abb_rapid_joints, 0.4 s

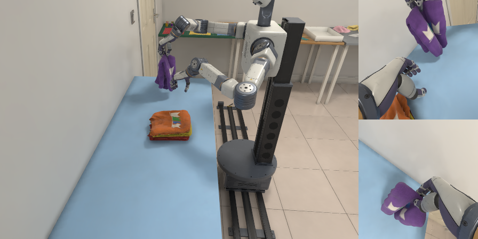R joints 89 18 -75 91 54 -92 67, 617 -8 262, 0 0 -100, 100 0 0, 1, tips 16 42 122, 21 58 125, 3 57 125, -12 53 122, -28 54 109. L joints 52 65 -55 124 60 -57 32, 505 195 148, 7 -13 -99, -88 45 -12, 50, tips 14 -15 124, 21 -79 125, 4 -80 126, -13 -80 122, -27 -81 109. Torso joints 654. Base. Camera 428 1546 816, 5 -83 -55, -100 -7 1
T_ROB_R: MoveAbsJ [89.4,18.1,-75.0,90.6,54.4,-91.5,67.2], vmax, fine, tool0;
T_ROB_R: g_MoveTo 1.0;
T_ROB_R: Set_thumb [16.1,41.6,122.5];
T_ROB_R: Set_index [21.0,57.6,125.2];
T_ROB_R: Set_middle [3.5,57.5,124.8];
T_ROB_R: Set_ring [-12.2,52.9,121.9];
T_ROB_R: Set_little [-28.0,54.1,109.4];
T_ROB_L: MoveAbsJ [52.0,64.7,-55.0,124.4,59.7,-57.5,32.3], vmax, fine, tool0;
T_ROB_L: g_MoveTo 49.6;
T_ROB_L: Set_thumb [14.4,-14.8,124.4];
T_ROB_L: Set_index [21.3,-79.2,125.4];
T_ROB_L: Set_middle [3.8,-79.6,125.6];
T_ROB_L: Set_ring [-12.7,-79.9,121.8];
T_ROB_L: Set_little [-27.4,-81.5,109.4];
Set_torso [653.5];
Set_base [0.0,0.0,0.0];

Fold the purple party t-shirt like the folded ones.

T_ROB_R: MoveAbsJ [89.7,19.5,-74.8,91.2,56.5,-88.4,62.0], vmax, fine, tool0;
T_ROB_R: g_MoveTo 0.0;
T_ROB_R: Set_thumb [17.0,51.6,118.5];
T_ROB_R: Set_index [20.9,50.3,122.7];
T_ROB_R: Set_middle [3.8,53.8,123.2];
T_ROB_R: Set_ring [-12.2,53.0,121.9];
T_ROB_L: MoveAbsJ [52.3,64.8,-54.9,124.5,59.9,-57.7,32.3], vmax, fine, tool0;
T_ROB_L: g_MoveTo 49.8;
T_ROB_L: Set_thumb [14.6,-15.3,124.4];
T_ROB_L: Set_index [21.3,-79.4,125.4];
T_ROB_L: Set_middle [3.9,-78.9,125.5];
T_ROB_L: Set_ring [-12.6,-80.1,121.8];
T_ROB_L: Set_little [-27.3,-81.6,109.4];
Set_torso [651.7];
